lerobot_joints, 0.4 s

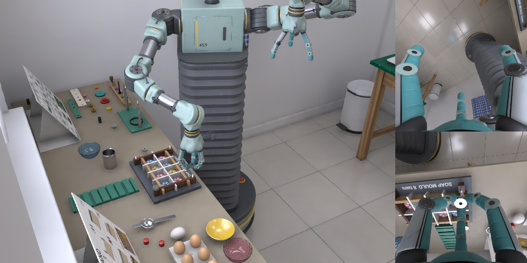R joints 74 21 -95 76 -129 91 -138, 550 -107 112, 0 -1 -100, 98 -19 0, 19, tips 0 -18 147, 14 8 147, -16 9 146. L joints 125 59 -89 118 -111 138 -58, 358 291 505, 0 0 -100, 34 -94 0, 142, tips 0 82 147, 71 -41 147, -71 -41 147. Torso joints 476. Base. Camera 1908 -127 1200, -83 3 -56, 4 100 -1
{"right_j1.pos": 74.3, "right_j2.pos": 20.8, "right_j3.pos": -95.3, "right_j4.pos": 76.5, "right_j5.pos": -129.2, "right_j6.pos": 91.1, "right_j7.pos": -138.5, "right_grip.pos": 14, "right_thumb_x.pos": 0.0, "right_thumb_y.pos": -18.0, "right_thumb_z.pos": 146.5, "right_index_x.pos": 14.3, "right_index_y.pos": 8.2, "right_index_z.pos": 146.6, "right_middle_x.pos": -16.1, "right_middle_y.pos": 9.0, "right_middle_z.pos": 146.3, "left_j1.pos": 124.5, "left_j2.pos": 58.6, "left_j3.pos": -88.7, "left_j4.pos": 118.1, "left_j5.pos": -111.0, "left_j6.pos": 137.7, "left_j7.pos": -57.7, "left_grip.pos": 100, "left_thumb_x.pos": 0.0, "left_thumb_y.pos": 82.0, "left_thumb_z.pos": 146.6, "left_index_x.pos": 71.1, "left_index_y.pos": -41.0, "left_index_z.pos": 146.5, "left_middle_x.pos": -71.1, "left_middle_y.pos": -41.0, "left_middle_z.pos": 146.5, "t1.pos": 476.2, "forward.pos": 0.0, "left.pos": 0.0, "turn_left.pos": 0.0}

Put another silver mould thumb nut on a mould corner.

{"right_j1.pos": 71.7, "right_j2.pos": 19.9, "right_j3.pos": -95.6, "right_j4.pos": 73.8, "right_j5.pos": -129.7, "right_j6.pos": 88.0, "right_j7.pos": -139.1, "right_grip.pos": 3, "right_thumb_x.pos": 0.0, "right_thumb_y.pos": -9.1, "right_thumb_z.pos": 142.7, "right_index_x.pos": 4.0, "right_index_y.pos": 1.6, "right_index_z.pos": 141.2, "right_middle_x.pos": -6.5, "right_middle_y.pos": 2.8, "right_middle_z.pos": 141.4, "left_j1.pos": 124.5, "left_j2.pos": 58.6, "left_j3.pos": -88.7, "left_j4.pos": 118.0, "left_j5.pos": -111.0, "left_j6.pos": 137.7, "left_j7.pos": -57.8, "left_grip.pos": 100, "left_thumb_x.pos": 0.0, "left_thumb_y.pos": 82.0, "left_thumb_z.pos": 146.6, "left_index_x.pos": 71.1, "left_index_y.pos": -41.0, "left_index_z.pos": 146.5, "left_middle_x.pos": -71.1, "left_middle_y.pos": -41.1, "left_middle_z.pos": 146.5, "t1.pos": 476.3, "forward.pos": -0.1, "left.pos": -0.1, "turn_left.pos": 0.0}
